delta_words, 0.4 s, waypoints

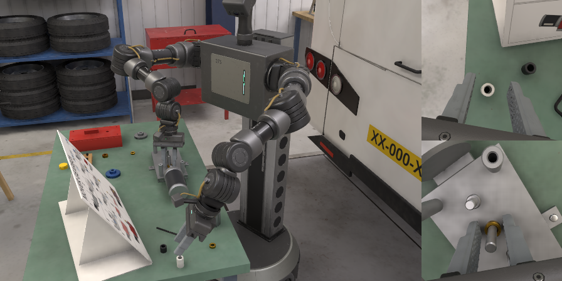R -163 759 1331, -2 99 -17, -99 0 11, 27. L -88 717 826, -53 85 -4, -7 0 100, 39. Base. Camera 1633, 0 45 90, 100 1 0

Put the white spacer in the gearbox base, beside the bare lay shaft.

R up 19 tipaway 0 L right 1 down 15 tipaway 0 B500500501
